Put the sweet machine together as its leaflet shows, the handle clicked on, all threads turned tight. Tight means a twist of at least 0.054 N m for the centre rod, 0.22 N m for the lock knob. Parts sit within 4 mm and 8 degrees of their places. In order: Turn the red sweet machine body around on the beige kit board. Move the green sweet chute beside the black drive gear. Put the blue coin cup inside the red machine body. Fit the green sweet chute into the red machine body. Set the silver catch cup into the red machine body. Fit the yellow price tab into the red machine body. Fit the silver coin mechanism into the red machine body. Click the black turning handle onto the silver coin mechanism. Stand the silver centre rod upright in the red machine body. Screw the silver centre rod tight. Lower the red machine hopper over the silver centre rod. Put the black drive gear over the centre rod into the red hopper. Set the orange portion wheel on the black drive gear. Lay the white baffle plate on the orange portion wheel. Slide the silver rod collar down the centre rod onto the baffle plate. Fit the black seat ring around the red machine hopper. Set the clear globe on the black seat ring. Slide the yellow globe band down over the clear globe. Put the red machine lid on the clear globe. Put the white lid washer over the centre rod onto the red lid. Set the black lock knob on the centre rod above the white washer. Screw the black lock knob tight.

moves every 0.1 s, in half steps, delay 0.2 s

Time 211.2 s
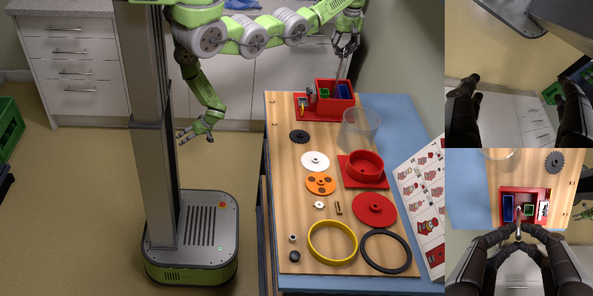C544 R613703592500600499402500519004t519490647i518510647m482505646r482495645e551653547 L468835613457587525419475447126t518574647i518426647m482426647r482574647e467708599

R513498487502620498500
R511498485502620500500
R506498481500620500500
R502498480500620500500
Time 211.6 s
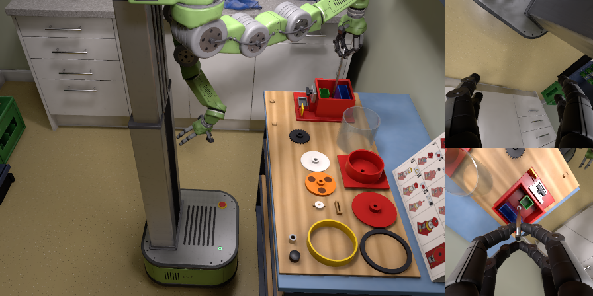C544 R616703591500600500441500581004t519490647i518510647m482505646r482495645e553649546 L468835613457587525419475447126t518574647i518426647m482426647r482574647e467708599

R498498478500622498500
R494498478500620498500
R490498481500620500500
R486498481500622500500
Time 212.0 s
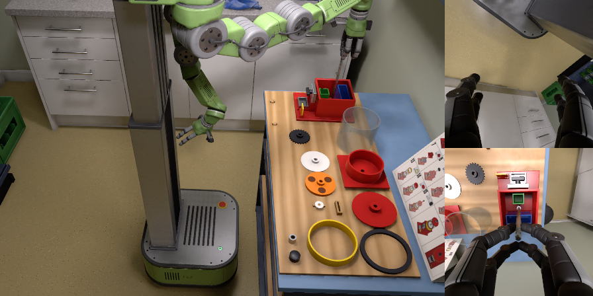C544 R616703587501600500525500597004t518490647i518510647m482505646r482495645e552648544 L468835613457587525419475447126t518574647i518426647m482426647r482574647e467708599

R484498483500622500500
R481498488500620500500
R479498492500620500500
R478498496500620500500
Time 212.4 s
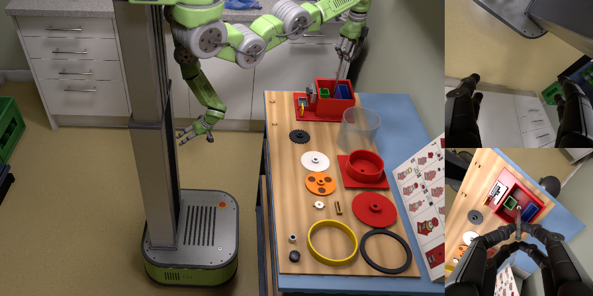C544 R614703584500600499591500542004t518490647i518510647m482505646r482495645e549645541 L468835613457587525419475447126t518574647i518426647m482426647r482574647e467708599

R478498500500620498500
R478498504500622498500
R481498508502620500500
R483498510502618500500
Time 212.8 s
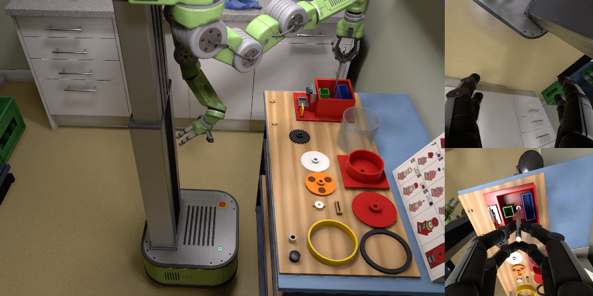C544 R610703584501600499590499457004t518490647i518510647m482505646r482495645e546644540 L468835613457587525419475447126t518574647i518426647m482426647r482574647e467708599

R487498511500604500500
R491498509500584500500
R494498505500548500500
R496498500500518500500
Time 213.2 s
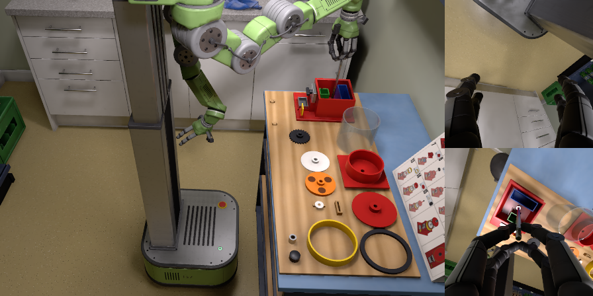C544 R608703586500600499537499407004t519490647i518510647m482505646r482495645e545644541 L468835613457587525419475447126t518574647i518426647m482426647r482574647e467708599

hold
hold
R498498498502496500500t500512494i500481491m500485492r500515492e500508500
R498498496502490500500t500504499i500493498m500495498r500505498
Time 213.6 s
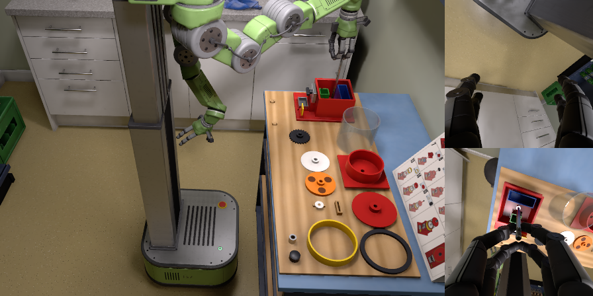C544 R608703586500600499529499404004t519490647i518510647m482505646r482495645e545644542 L468835613457587525419475447126t518574647i518426647m482426647r482574647e467708599

R499498494500466500500t500499500i500501500m500501500r500499500
R501498490500438500500t500499500i500501500m500501500r500499500
R505500488500410500500t500498500i500502500m500502500r500498500
R509500485500392500500t500498500m500502500r500498500
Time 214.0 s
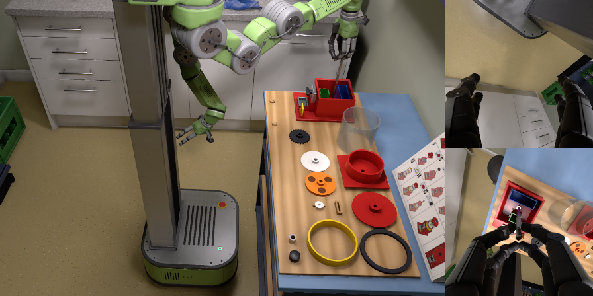C544 R608703586500600500551500414008t519488647i518512648m482507646r482493646e545646541 L468835613457587525419475447126t518574647i518426647m482426647r482574647e467708599

R513498487500384500500t500495500i500505499m500507500r500494500
R515498491500380500500m500508500r500493500
R516498495500380500500i500503499
R516498499500382500500r500496501
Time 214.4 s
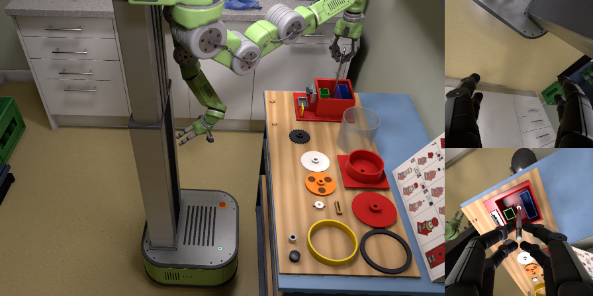C544 R611703584500600500598500479016t519484647i518516647m482512646r482488646e547650541 L468835613457587525419475447126t518574647i518426647m482426647r482574647e467708599

R514498503500384500500
R514498505500382500500
R511498509500380500500m500501500r500499500
R509498511500382500500
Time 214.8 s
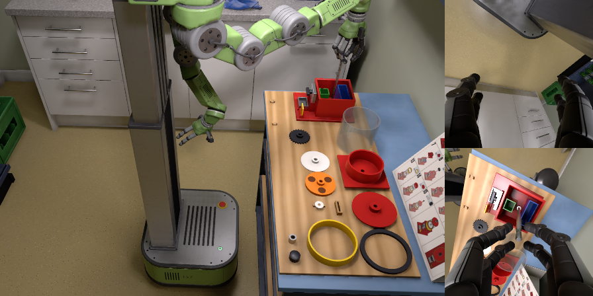C544 R615703585500600499573501569018t519483647i518517647m482516646r482484647e551651542 L468835613457587525419475447126t518574647i518426647m482426647r482574647e467708599

R505498514500382500500
R501498516502382500500
R497498516502382500500
R493498517500382500500t500504500i500497500m500498500r500502500
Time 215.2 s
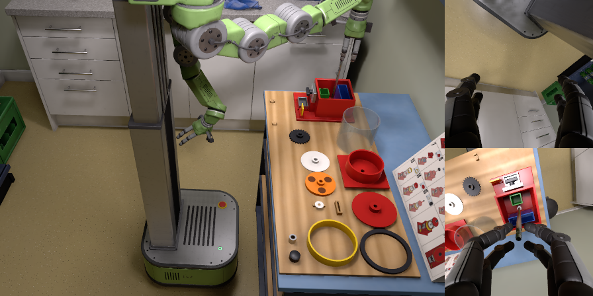C544 R616703588500600500506500600018t519483647i518517647m482516646r482484646e553650545 L468835613457587525419475447126t518574647i518426647m482426647r482574647e467708599

R489498515500382500500t500506500i500495500m500496500r500505500
R487498511500382500500
R485498507500382500500t500506500i500495500m500496500r500505500
R480500506500386500500t500500499i500495500m500496500r500505500
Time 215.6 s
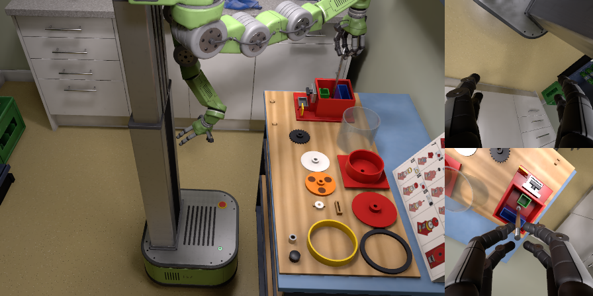C544 R615703591500600499428500569009t519488647i518513647m482514646r482487647e553650547 L468835613457587525419475447126t518574647i518426647m482426647r482574647e467708599

R480500504500398500500i500499500m500496500r500505500
R484498501500418500500m500496500r500505500
R490498499500452500500m500496500r500505500
Rm500496500
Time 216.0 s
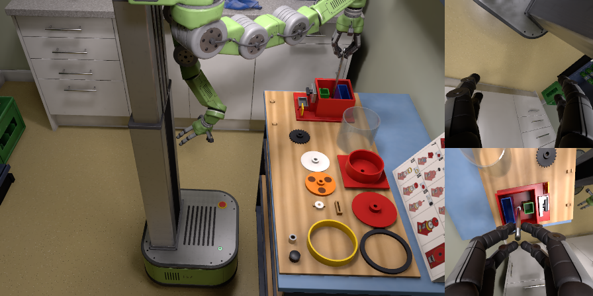C544 R612703592500600499400500499009t519487646i518512647m482509646r482493647e551654547 L468835613457587525419475447126t518574647i518426647m482426647r482574647e467708599

Ri500498499m500499500r500501499
Rt500506498i500489496m500491496r500509495
R500498496502506500500t500512495i500481491m500483491r500517490
R504498496502532500500t500516493i500477488m500478488r500522488
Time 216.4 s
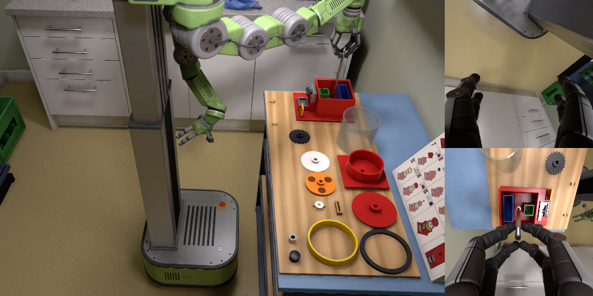C544 R612703592500600499400500496007t519488646i518511647m482508647r482494646e551655547 L468835613457587525419475447126t518574647i518426647m482426647r482574647e467708599

R508498495500562500500
R512496495500588500500
R511496491500606498500
R511496487500614498500
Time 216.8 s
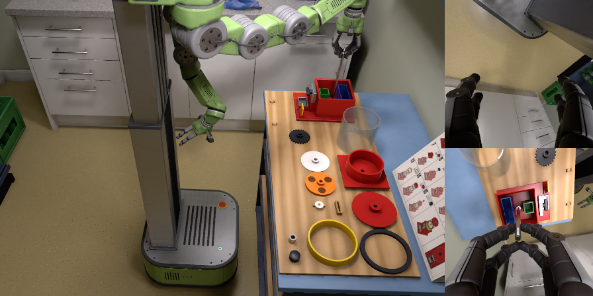C544 R613703592500600500406500535004t519489646i518509646m482506646r482496645e552652547 L468835613457587525419475447126t518574647i518426647m482426647r482574647e467708599

R509498483500616500500
R506498481500616500500e505490491
R502496480500616500500
R498498478500616500500
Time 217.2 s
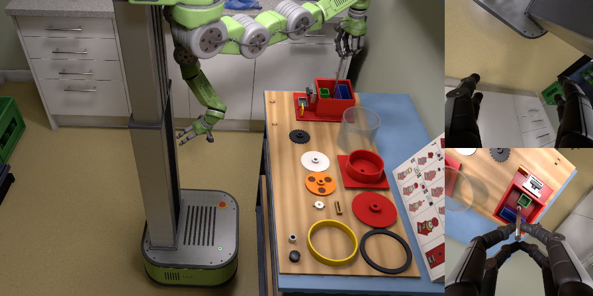C544 R616703590500600500464500593004t519489646i518509646m482506646r482496645e553648546 L468835613457587525419475447126t518574647i518426647m482426647r482574647e467709599

R494496480500616498500
R490496481500616498500
R486498481500616500500
R484498483502614500500
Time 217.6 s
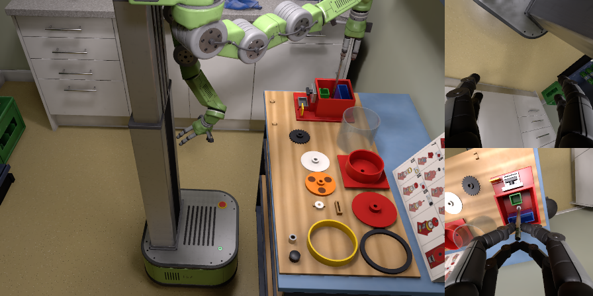C544 R616703585500600499555500584004t519489646i518510646m482506646r482496645e552648543 L468835613457587525419475447126t518574647i518426647m482426647r482574647e467709599

R481498488500616500500
R479498490500616500500
R480498496500616500500
R478498498500616500500
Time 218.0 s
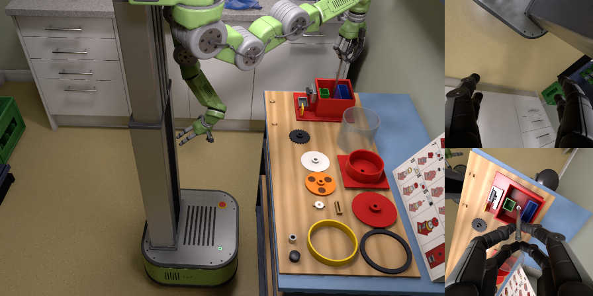C544 R613703583500600500597500525004t518489646i518510646m482506646r482496645e549645541 L468835613457587525419475447126t518574647i518426647m482426647r482574647e467709599

R478498502500616500500
R480498506500616500500
R483498508500614500500
R485498507500600500500
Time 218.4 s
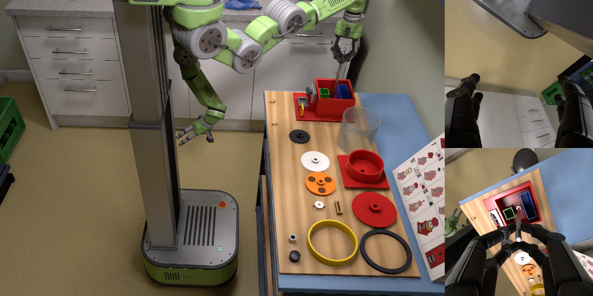C544 R610703584500600500583500444004t518490646i518510646m482506646r482496645e546644541 L468835613457587525419475447126t518574647i518426647m482426647r482574647e467709599

R486498505500580500500
R488498501500546500500
L498498496
R490498495500502500500
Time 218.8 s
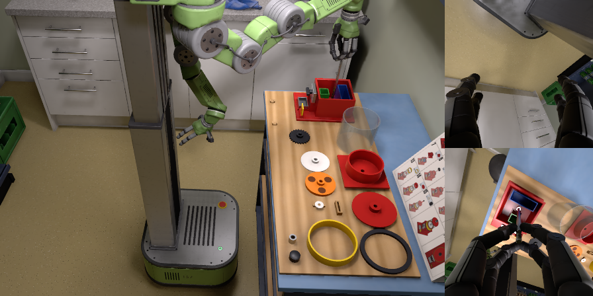C544 R609703586500600500538500408002t519491646i518509646m482506646r482496645e545644541 L469835613457587525419475447126t518574647i518426647m482426647r482574647e467709599

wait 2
Rt500510496i499484493m500484492r500516492
Rt500503499i500494498m500494498r500506498
Rt500499500i500501500m500501500r500499500
Rt500499500m500501500r500499500
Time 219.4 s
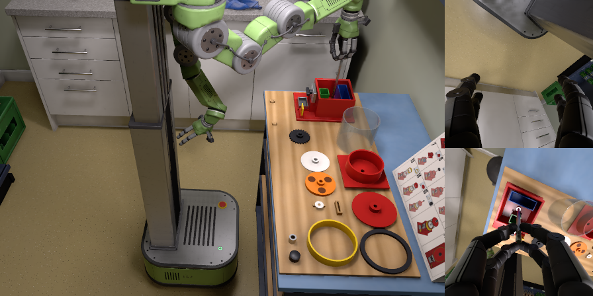C544 R609703586500600500538500408003t519490646i518509646m482507646r482495646e545644541 L469835613457587525419475447126t518574647i518426647m482426647r482574647e467708599

Rt500499499i500501499m500502499r500498499
Rt500498499i500501499m500502499r500498499
Rt500495500i500505500m500507500r500493500
Rt500490501i500510500m500511501r500487501
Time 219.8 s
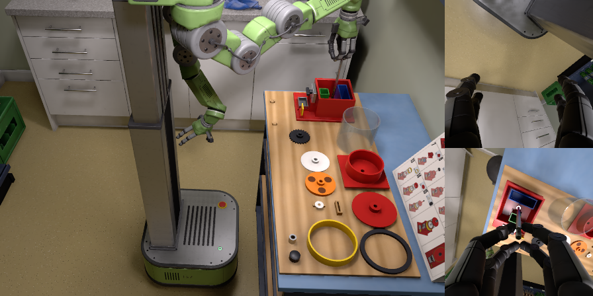C544 R607703586500600499538500408009t519488646i518512646m482509646r482493645e545645541 L468834613457587525419475447126t518574647i518426647m482426647r482574647e467709599

Rt500492501m500510501r500487501
Rt500496500i500505500
Rm500504500
Rm500502500
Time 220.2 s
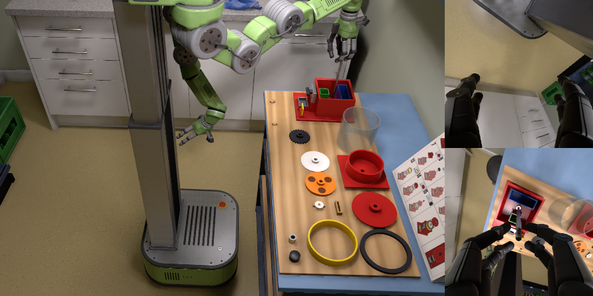C544 R608703586500600499538500408026t519479646i518521646m482519647r482481646e545644541 L468835613457587525419475447126t518574647i518426647m482426647r482574647e467709599

hold
R498498498
hold
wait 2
R498476498
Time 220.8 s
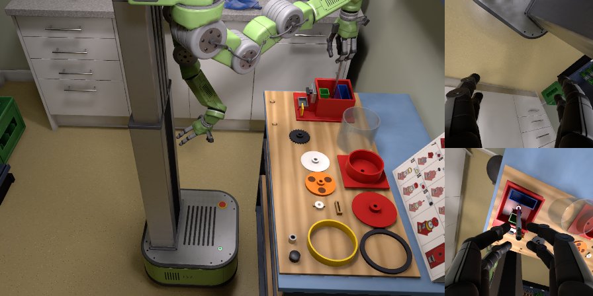C544 R608703586500600499539500408025t519479646i518521646m482521647r482479646e545644541 L468835613457587525419475447126t518574647i518426647m482426647r482574647e467709599

R498454498
R498440496
R497440492504498500500t500496500i500504500m500504500r500496500
R502438476512488495500t500491500i500509500m500509500r500491500
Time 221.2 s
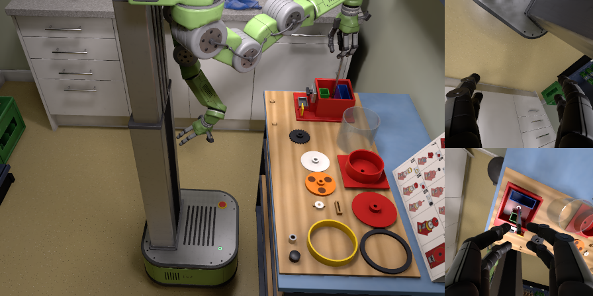C544 R608694586500600500539500408026t519479646i518521646m482521647r482479646e545641542 L468835613457587525419475447126t518574647i518426647m482426647r482574647e467709599

R506442455521476492500t500486500i500514500m500514500r500486500
R512462431525470490500t500483500i500518500m500517500r500483500
R516486412527470488500t500482500i500519500m500519500r500481500
R520512406527468486500t500482500i500519500m500519500r500481500
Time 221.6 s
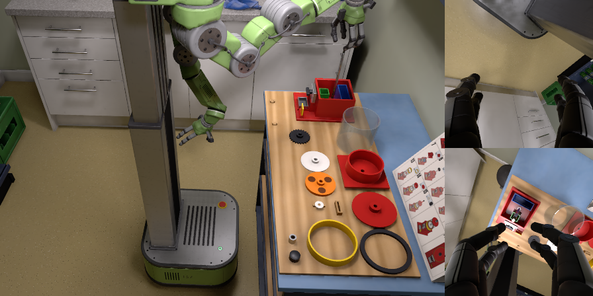C544 R610684576505599516554510416057t519463646i518536646m482536647r482464647e542642532 L468835613457587525419475447126t518574647i518426647m482426647r482574647e467709599

R520530408529468485500t500482500i500519500m500519500r500481500
R518546412527470484500t500482500i500519500m500519500r500481500
R517554416526470480500t500483501i500519500m500519500r500481500
R517562420526470478500t500485501i500519499m500519499r500481499
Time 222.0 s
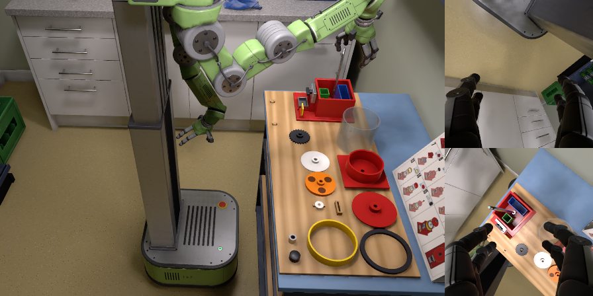C544 R614690560510593535571518432097t519443646i518556647m482556647r482444647e538656516 L468834613457587525419475447126t518574647i518426647m482426647r482574647e467709599

R515566424526472478500t500488500
R515570426524472476500t500492499
R516570428524474474500
R514572430524474472500
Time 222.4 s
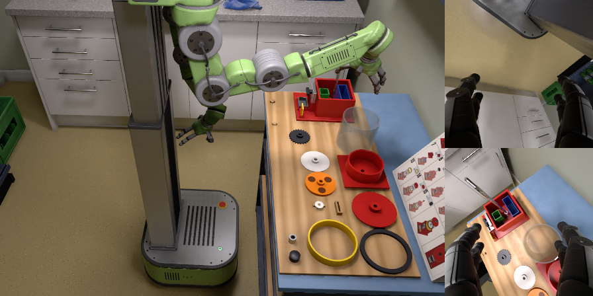C544 R619703544515583554586516452126t519426647i518575646m482575646r482425646e534670503 L468834613457587525419475447126t518574647i518426647m482426647r482574647e467709599

R512570433524476472500
R511564441520480474500
R510550451516484476500
R505530471509492485500
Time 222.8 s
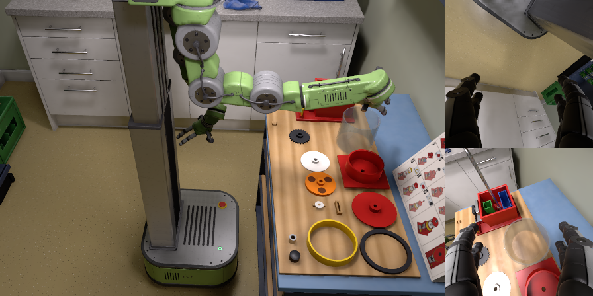C544 R622717531519569570595505469126t519424646i518575646m482575646r482425646e533681494 L468834613457587525419475447126t518574647i518426647m482426647r482574647e467709599

R501508492503498494500
hold
R496498502
hold
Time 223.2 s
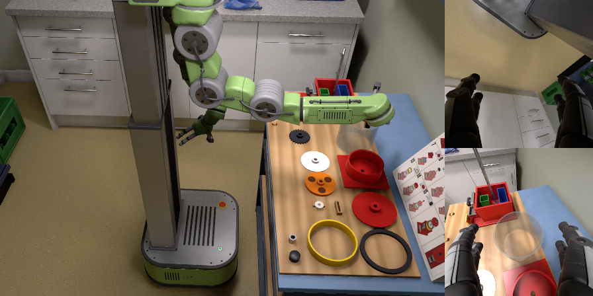C544 R623721527521564574596500473126t519424646i518575646m482575646r482425646e534683492 L468834613457587525419475447126t518574647i518426647m482426647r482574647e467709599

hold
hold
R498500502
hold
R498498502
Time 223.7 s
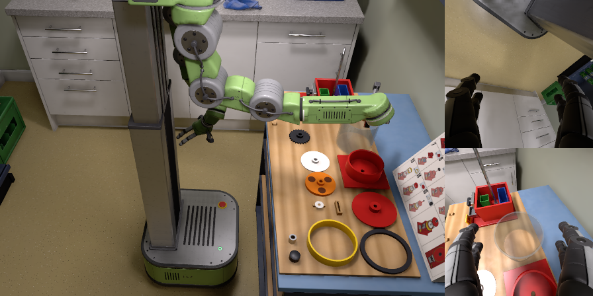C544 R623721527521564574596500473126t519424646i518575646m482575646r482425646e534683492 L468834613457587525419475447126t518574647i518426647m482426647r482574647e467709599

hold
hold
R498494500 L498496500
R498482500e502484500 L498484500e500484500
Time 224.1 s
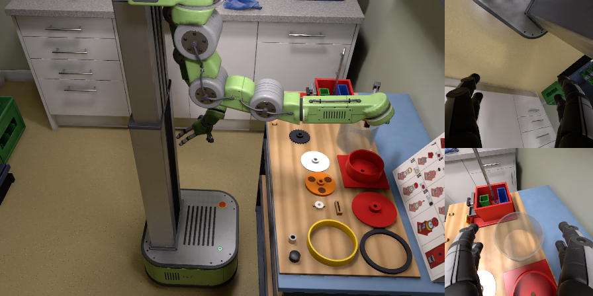C544 R623721528521564574596500473126t519424646i518575646m482575646r482425646e534683492 L468834613457587525419475447126t518574647i518426647m482426647r482574647e467709599

R498470500e500470500 L498472500e502472500
R496470500e500468500 L498472500e504470500
R496486500 L500484500e502484500
hold
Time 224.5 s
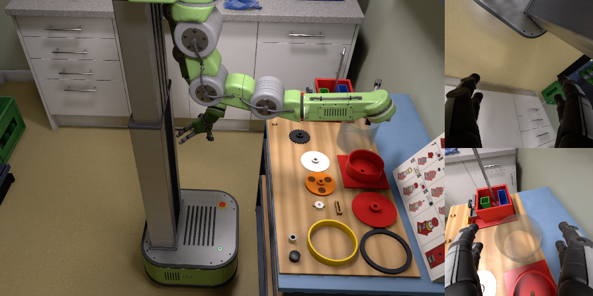C544 R623717528521564574596500473126t519424646i518575646m482575646r482425646e534678492 L468830613457587525419475447126t518574647i518426647m482426647r482574647e467704599

L500500500
hold
hold
hold
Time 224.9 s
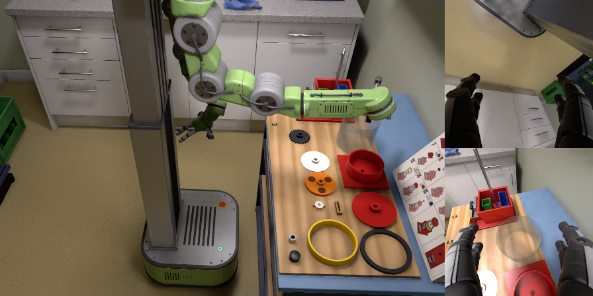C544 R623716528521564574596500473126t519424646i518575646m482575646r482425646e534678492 L468829613457587525419475447126t518574647i518426647m482426647r482574647e467703599

B500494500
B501483500
B501468500
B500457499
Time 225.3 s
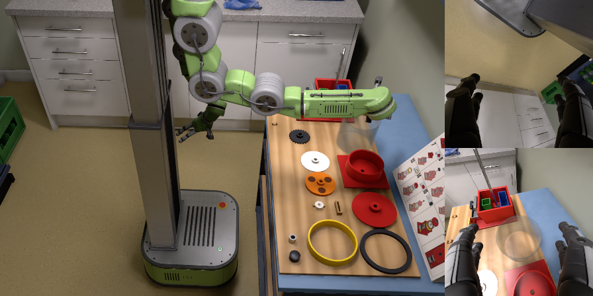C544 R623716526521565573596500473126t519424646i518575646m482575646r482425646e534678489 L468830611457587525419475448126t518574647i518426647m482426647r482574647e467703596

R498500482 B500449499
B500446499
B500449499
B500457499
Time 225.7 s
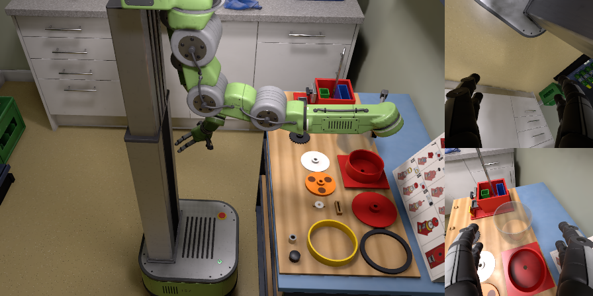C544 R623716500521564574596500473126t519424646i518575646m482575646r482425646e533678469 L468829587457587526419475448126t518574647i518426647m482426647r482574647e467703577

B500468500
B500482500
hold
hold
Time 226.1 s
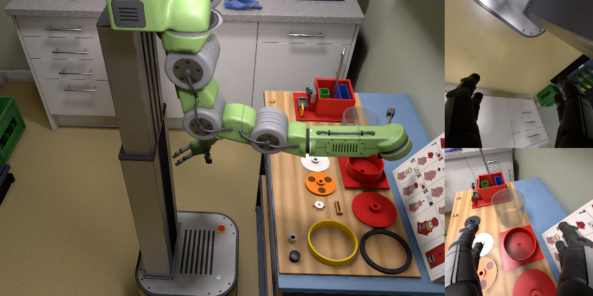C544 R622716488521564574596500473126t519424646i518575646m482575646r482425646e533678455 L468829574457587526418475448126t518574647i518426647m482426647r482574647e466703562

hold
hold
hold
hold
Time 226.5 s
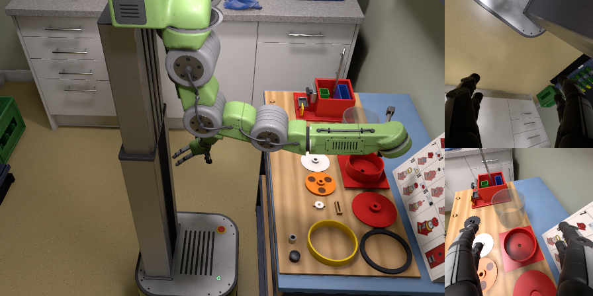C544 R622716491521564574596500473126t519424646i518575646m482575646r482425646e533678455 L468830576457587525419475448126t518574647i518426647m482426647r482574647e466703562

hold
R498498500
hold
hold
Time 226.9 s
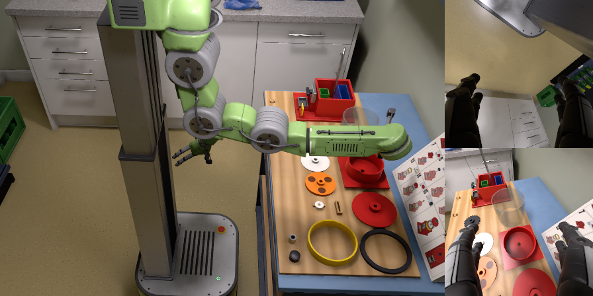C544 R622716489521564574596500472126t519424646i518575646m482575646r482425646e533678454 L468829575457587526419475448126t518574647i518426647m482426647r482574647e466703562

R498528502
R498560500
R498588500
R498598500
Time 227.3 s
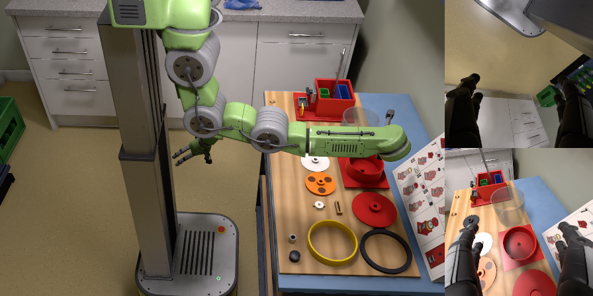C544 R622724490521564574596500473126t519424646i518575646m482575646r482425646e533680455 L468829576457587525419475448126t518574647i518426647m482426647r482574647e466703562

R498590504
R499568508498500500500
R499540508
R499518506
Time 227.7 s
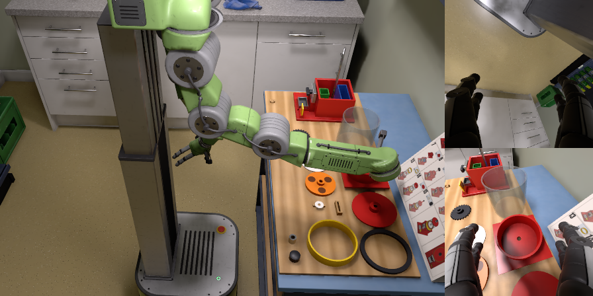C544 R622741491520564574596501473126t519424646i518575646m482575646r482425646e535684455 L468829576457587525419475448126t518574647i518426647m482426647r482574647e466703562

R500508504500500498500
R500506504
R498504504
R498504502
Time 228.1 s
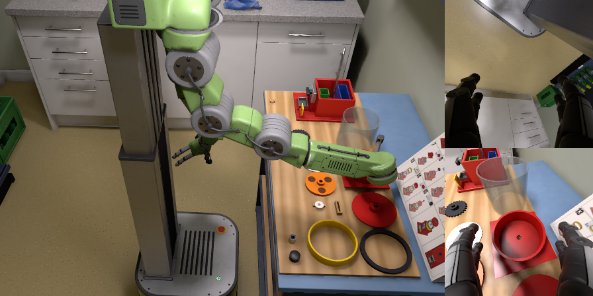C544 R623744492521564574596500473126t519424646i518575646m482575646r482425646e536685455 L468829576457587525419475448126t518574647i518426647m482426647r482574647e466703562

hold
R498500502
R498500502
hold
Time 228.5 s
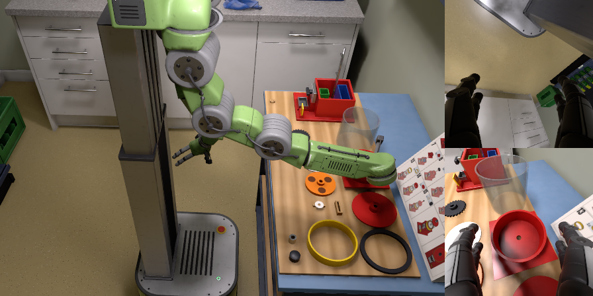C544 R623745492521564574596500473126t519424646i518575646m482575646r482425646e536685455 L468829576457587525419475448126t518574647i518426647m482426647r482574647e466703562

hold
R499516506
R501532514
R502540518
R504538518
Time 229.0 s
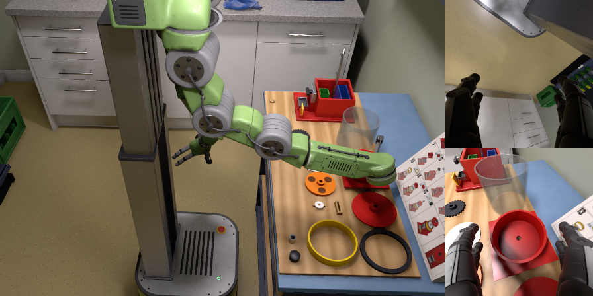C544 R623748494520564574596500473126t519424646i518575646m482575646r482425646e537685456 L468829576457587525419475448126t518574647i518426647m482426647r482574647e466703562

R501532516
R501520512
R499510506
hold
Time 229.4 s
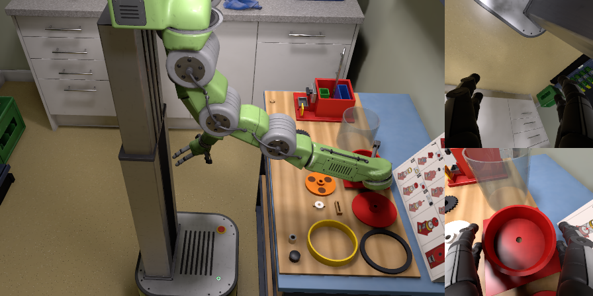C544 R624755497520564574596500473126t519424646i518575646m482575646r482425646e540686457 L468829576457587525419475448126t518574647i518426647m482426647r482574647e466703562

hold
Rt499505501i500498501m500497501r500502501
Rt499510501i500493501m500491501r500508501
Rt500513500i500489500m500488500r500512500
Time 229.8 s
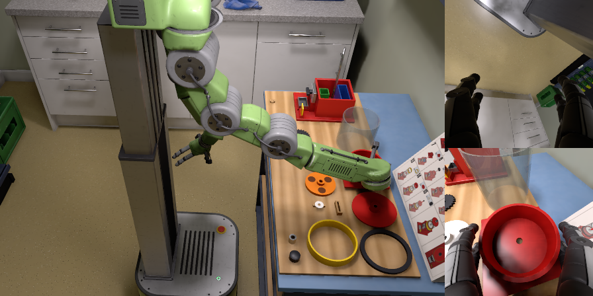C544 R624756497521564574596500473126t519425646i518575646m482575646r482425646e540686457 L468829576457587525419475448126t518574647i518426647m482426647r482574647e466703562

Rt500510500i500488500m500489500r500512500
Rt500508499i500489499m500490499r500510499
Rt500498501i500496501m500495501r500503501
Rt500505503i500486504m500485504r500513504
